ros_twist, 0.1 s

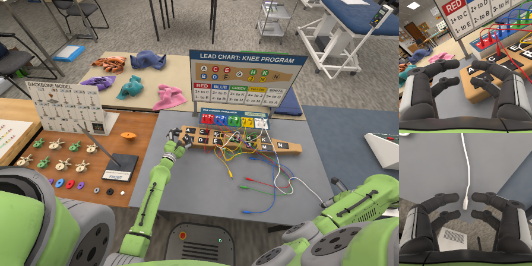R 300 -536 798, 0 0 -100, 49 -87 0, 19, tips 18 -17 130, 18 18 130, -18 18 130, -18 -18 130. L 553 141 880, 96 -19 -19, -25 -87 -43, 19, tips 18 17 130, 18 -18 131, -18 -18 131, -18 18 131. Base. Camera 103 7 1542, 57 6 -82, 11 -99 0

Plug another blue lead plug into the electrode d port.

right_twist: {linear: {x: 0.000, y: 0.000, z: 0.000}, angular: {x: 0.00, y: 0.00, z: 0.00}}
right_gripper: {position: 0.019}
right_thumb: {thumb_x: 0.000, thumb_y: 0.000, thumb_z: 0.000}
right_index: {index_x: 0.000, index_y: 0.000, index_z: 0.000}
right_middle: {middle_x: 0.000, middle_y: 0.000, middle_z: 0.000}
right_ring: {ring_x: 0.000, ring_y: 0.000, ring_z: 0.000}
left_twist: {linear: {x: 0.000, y: 0.000, z: 0.000}, angular: {x: 0.00, y: 0.00, z: 0.00}}
left_gripper: {position: 0.019}
left_thumb: {thumb_x: 0.000, thumb_y: 0.000, thumb_z: 0.000}
left_index: {index_x: 0.000, index_y: 0.000, index_z: 0.000}
left_middle: {middle_x: 0.000, middle_y: 0.000, middle_z: 0.000}
left_ring: {ring_x: 0.000, ring_y: 0.000, ring_z: 0.000}
cmd_vel: {linear: {x: 0.000, y: 0.000}, angular: {z: 0.00}}
